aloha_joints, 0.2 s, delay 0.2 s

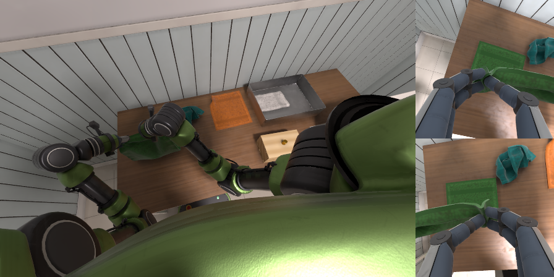R joints -42 11 130 14 -95 135, 437 87 274, 40 0 -92, -7 -100 -3, 0, tips 0 -8 142, 12 8 144, -12 10 145. L joints 21 -2 145 55 -114 103, 437 247 274, 47 0 -88, 12 -99 6, 0, tips 0 8 143, 12 -8 145, -12 -7 144. Torso joints 701. Base. Camera 91 -17 835, 41 -13 -90, -31 -95 0
[0.375, -0.038, 2.533, 0.963, -1.984, 1.801, 0.00, 0.000, 0.008, 0.143, 0.012, -0.008, 0.145, -0.012, -0.007, 0.144, -0.738, 0.191, 2.278, 0.238, -1.666, 2.360, 0.00, 0.000, -0.008, 0.142, 0.012, 0.008, 0.144, -0.012, 0.010, 0.145, 0.701, 0.000, 0.000, 0.000]

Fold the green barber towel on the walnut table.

[0.390, -0.138, 2.506, 0.930, -1.982, 1.737, 0.00, 0.000, -0.007, 0.136, 0.012, 0.003, 0.140, -0.012, 0.003, 0.140, -0.733, 0.135, 2.237, 0.306, -1.651, 2.422, 0.00, 0.000, 0.006, 0.135, 0.012, -0.002, 0.140, -0.012, -0.002, 0.141, 0.701, 0.000, 0.000, 0.000]
